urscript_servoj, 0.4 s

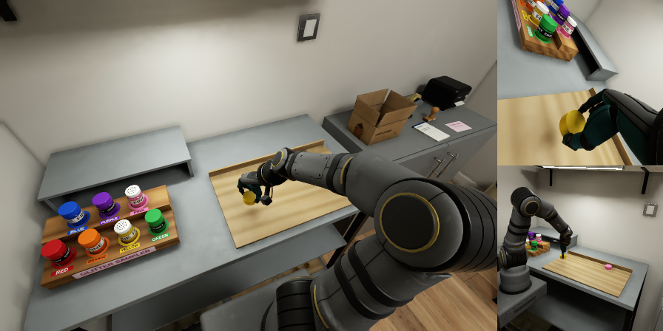R joints -66 -21 -81 133 14 26 -61, 405 -35 927, -1 -1 -100, 86 51 -1, 25, tips 13 13 104, 14 63 106, 6 37 56. Torso joints 511. Base. Camera 14 128 1485, 65 -27 -71, -38 -93 0
servoj([-1.1571, -0.3695, -1.4156, 2.3266, 0.2386, 0.4493, -1.0583])
rq_move(177)
set_thumb([0.013, 0.013, 0.104])
set_index([0.014, 0.063, 0.106])
set_middle([0.006, 0.037, 0.056])
set_torso([0.511])
set_base([0.000, 0.000, 0.0000])

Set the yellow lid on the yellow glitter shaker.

servoj([-1.4052, -0.1765, -1.2587, 2.1981, 0.3869, 0.4842, -0.8905])
rq_move(223)
set_thumb([0.014, 0.028, 0.102])
set_index([0.015, 0.049, 0.103])
set_middle([0.006, 0.037, 0.054])
set_base([0.000, 0.000, -0.0002])
